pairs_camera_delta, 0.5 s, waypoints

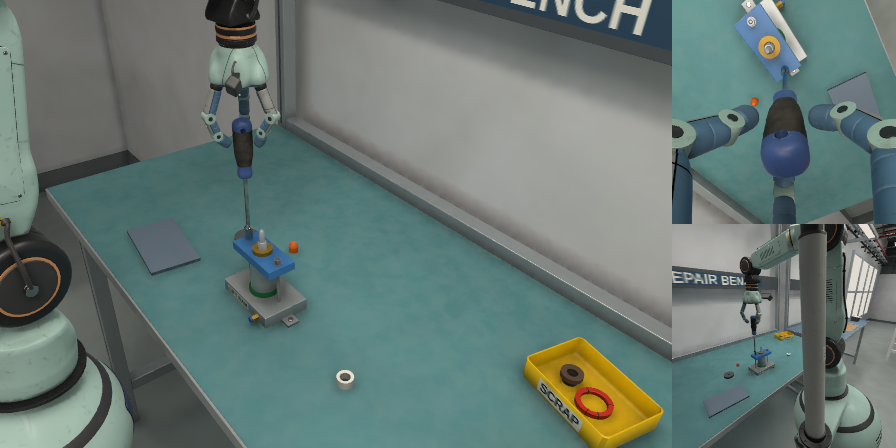R -151 -145 965, -2 83 55, -89 -26 36, 44, tips 0 -30 146, 26 14 146, -26 15 146. Base. Camera 1591, 3 -83 -55

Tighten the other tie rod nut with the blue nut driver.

position x=+0 y=+0 z=+0 rotation rx=+0.5 ry=-23.0 rz=-15.0 grip=+1 thumb thumb_x=+0 thumb_y=-1 thumb_z=+0 index index_x=+0 index_y=+0 index_z=+0 middle middle_x=-1 middle_y=+0 middle_z=+0
